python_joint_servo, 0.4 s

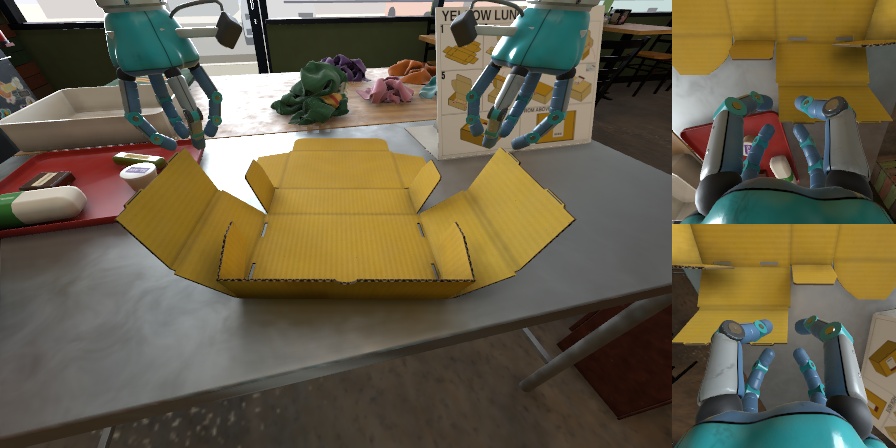R joints 79 52 -80 92 -88 77 -80, 494 -214 152, -1 4 -100, 71 -71 -3, 37, tips 0 -26 123, 25 0 124, 0 25 123, -25 0 123. L joints 98 48 -108 91 -72 59 -81, 493 194 151, -1 -4 -100, -71 -70 3, 37, tips 0 25 123, 25 0 123, 0 -25 123, -25 0 123. Torso joints 492. Base. Head 0 42. Camera 160 0 292, 74 0 -67, 0 -100 0
right.servo_j([1.375, 0.910, -1.402, 1.609, -1.542, 1.342, -1.391])
right.gripper.move(0.037)
right.move_thumb(0.000, -0.026, 0.123)
right.move_index(0.025, 0.000, 0.124)
right.move_middle(0.000, 0.025, 0.123)
right.move_ring(-0.025, 0.000, 0.123)
left.servo_j([1.708, 0.839, -1.883, 1.596, -1.260, 1.038, -1.409])
left.gripper.move(0.037)
left.move_thumb(0.000, 0.025, 0.123)
left.move_index(0.025, 0.000, 0.123)
left.move_middle(0.000, -0.025, 0.123)
left.move_ring(-0.025, 0.000, 0.123)
torso.move(0.492)
base.move(0.000, 0.000, 0.000)
head.move(0.001, 0.734)

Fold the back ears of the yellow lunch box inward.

right.servo_j([1.310, 0.739, -1.336, 1.244, -1.440, 1.288, -1.648])
right.gripper.move(0.039)
right.move_thumb(0.000, -0.027, 0.123)
right.move_index(0.027, 0.000, 0.123)
right.move_middle(0.000, 0.026, 0.123)
left.servo_j([1.543, 0.702, -1.752, 1.235, -1.118, 1.065, -1.689])
left.gripper.move(0.039)
left.move_thumb(0.000, 0.026, 0.123)
left.move_middle(0.000, -0.026, 0.123)
left.move_ring(-0.026, 0.000, 0.123)
